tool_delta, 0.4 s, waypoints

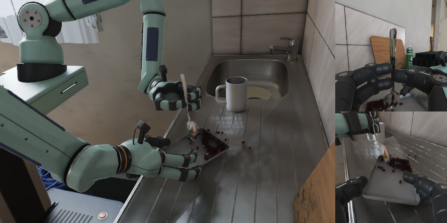R -16 430 579, 67 43 61, 65 7 -76, 86, tips 0 -60 176, 15 32 177, -15 65 178. L 19 330 657, 42 -12 -90, -91 -6 -41, 0, tips 0 12 159, 15 -7 160, -15 -7 160. Camera 469, -5 47 88, 99 11 0

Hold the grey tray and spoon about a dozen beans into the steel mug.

R500500500500500500485t500523499i500500500m500466498 L491502497500501501501t500496498i500503499m500503498
